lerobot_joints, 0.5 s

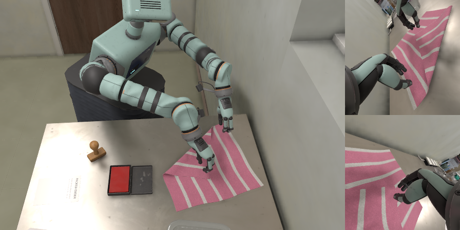R joints -25 145 39 80 119 -57 67, 679 -357 891, -1 0 -100, 94 -33 -1, 17, tips 13 24 104, 18 54 106, 3 54 105. L joints 109 4 -30 54 71 -100 47, 658 -165 888, 1 -1 -100, -77 64 -1, 24, tips 13 -21 105, 18 -57 105, 4 -58 105. Torso joints 68. Camera 926 -947 1761, -37 60 -71, 85 53 0
{"right_j1.pos": -25.4, "right_j2.pos": 145.5, "right_j3.pos": 39.4, "right_j4.pos": 80.2, "right_j5.pos": 118.6, "right_j6.pos": -57.1, "right_j7.pos": 67.2, "right_grip.pos": 21, "right_thumb_x.pos": 12.7, "right_thumb_y.pos": 24.5, "right_thumb_z.pos": 104.4, "right_index_x.pos": 17.7, "right_index_y.pos": 54.3, "right_index_z.pos": 105.5, "right_middle_x.pos": 3.5, "right_middle_y.pos": 54.4, "right_middle_z.pos": 105.4, "left_j1.pos": 108.9, "left_j2.pos": 3.9, "left_j3.pos": -29.7, "left_j4.pos": 53.9, "left_j5.pos": 71.3, "left_j6.pos": -99.5, "left_j7.pos": 46.9, "left_grip.pos": 30, "left_thumb_x.pos": 12.9, "left_thumb_y.pos": -20.9, "left_thumb_z.pos": 104.5, "left_index_x.pos": 17.7, "left_index_y.pos": -57.4, "left_index_z.pos": 105.4, "left_middle_x.pos": 3.6, "left_middle_y.pos": -57.5, "left_middle_z.pos": 105.0, "t1.pos": 67.9}

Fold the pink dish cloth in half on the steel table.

{"right_j1.pos": -38.6, "right_j2.pos": 145.9, "right_j3.pos": 51.1, "right_j4.pos": 74.0, "right_j5.pos": 112.1, "right_j6.pos": -56.8, "right_j7.pos": 67.8, "right_grip.pos": 22, "right_thumb_x.pos": 12.9, "right_thumb_y.pos": 24.1, "right_thumb_z.pos": 104.6, "right_index_x.pos": 17.7, "right_index_y.pos": 54.5, "right_index_z.pos": 105.6, "right_middle_x.pos": 3.5, "right_middle_y.pos": 54.6, "right_middle_z.pos": 105.5, "left_j1.pos": 108.1, "left_j2.pos": 2.2, "left_j3.pos": -31.3, "left_j4.pos": 49.1, "left_j5.pos": 68.0, "left_j6.pos": -93.6, "left_j7.pos": 43.3, "left_grip.pos": 30, "left_thumb_x.pos": 13.1, "left_thumb_y.pos": -20.6, "left_thumb_z.pos": 104.6, "left_index_x.pos": 17.7, "left_index_y.pos": -57.6, "left_index_z.pos": 105.5, "left_middle_x.pos": 3.6, "left_middle_y.pos": -56.9, "left_middle_z.pos": 104.4, "t1.pos": 68.2}
